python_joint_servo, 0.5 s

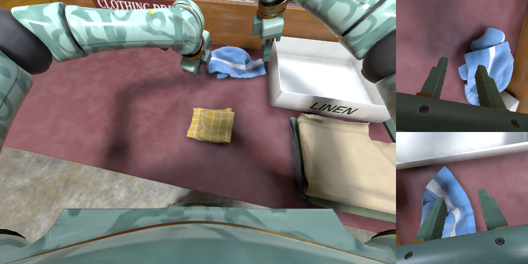R joints 105 24 -77 69 121 -141 11, 657 -232 131, 11 -31 -94, -99 9 -14, 46. L joints 109 16 -96 92 82 -78 -12, 638 -12 93, 56 -20 -80, 70 -41 59, 40. Torso joints 192. Base. Head 0 62. Camera 199 0 404, 47 0 -88, 0 -100 0
right.servo_j([1.829, 0.423, -1.341, 1.208, 2.108, -2.457, 0.185])
right.gripper.move(0.046)
left.servo_j([1.900, 0.286, -1.673, 1.614, 1.440, -1.363, -0.210])
left.gripper.move(0.040)
torso.move(0.192)
base.move(0.000, 0.000, 0.000)
head.move(0.001, 1.083)

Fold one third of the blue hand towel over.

right.servo_j([1.745, 0.363, -1.226, 1.068, 1.835, -2.398, -0.262])
left.servo_j([1.863, 0.178, -1.713, 1.546, 1.237, -1.351, 0.056])
